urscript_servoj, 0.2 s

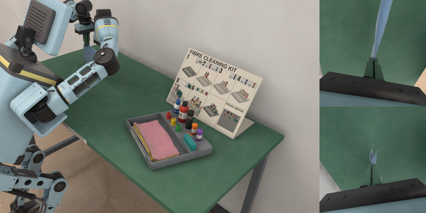R joints 152 12 -84 71 -70 108 -27, 546 -50 182, 1 0 -100, -100 1 -1, 2. L joints 149 25 -81 79 108 -112 -30, 546 134 179, 0 0 -100, -100 0 0, 2. Torso joints 252. Base. Camera -336 -1366 920, 59 59 -56, 73 -68 6
servoj([2.6461, 0.2151, -1.4610, 1.2324, -1.2239, 1.8895, -0.4651]) # right
rq_move(250) # right
servoj([2.6046, 0.4282, -1.4087, 1.3817, 1.8857, -1.9468, -0.5249]) # left
rq_move(250) # left
set_torso([0.252])
set_base([0.000, 0.000, 0.0000])

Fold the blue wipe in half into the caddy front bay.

servoj([2.6462, 0.2168, -1.4606, 1.2342, -1.2236, 1.8894, -0.4647]) # right
rq_move(248) # right
servoj([2.6050, 0.4270, -1.4087, 1.3815, 1.8860, -1.9472, -0.5244]) # left
set_base([-0.002, -0.030, -0.0216])
